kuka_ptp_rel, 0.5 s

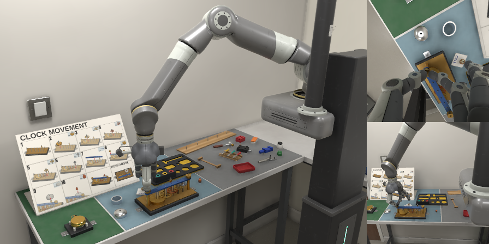R joints -59 60 14 84 -32 44 97, 292 574 963, 0 1 -100, 89 -45 0, 2, tips 0 -14 172, 30 95 176, 0 11 175, -30 94 176. Torso joints 981. Camera -691 1082 1599, 78 -53 -34, -56 -83 0

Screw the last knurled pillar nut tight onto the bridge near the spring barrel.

PTP_REL {A1 -4.19, A2 -0.81, A3 -6.30, A4 0.22, A5 9.78, A6 -1.19, A7 27.84}
GRIP(0.0)
